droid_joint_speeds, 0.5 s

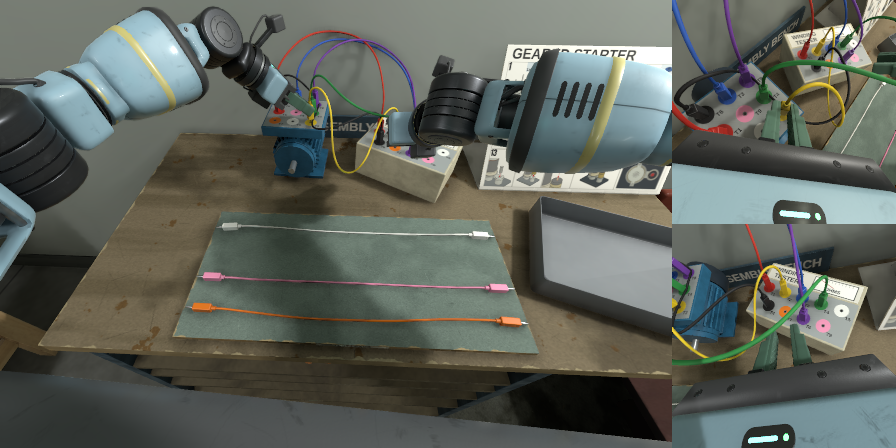R joints 121 25 -105 92 52 -58 74, 669 -87 1016, 72 10 -68, 14 -99 1, 18. L joints 112 22 -87 48 115 -55 -40, 740 124 1033, 37 -59 -71, -84 -54 1, 11. Torso joints 442. Base. Camera 170 7 1349, 63 6 -77, 9 -100 0

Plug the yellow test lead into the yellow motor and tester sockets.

[-0.18, -0.08, -0.02, 0.50, -1.07, -0.21, 0.69, 0.83, 0.01, 0.00, 0.00, 0.00, 0.00, 0.00, 0.00, 1.00, -0.002, 0.000, 0.000, 0.000]
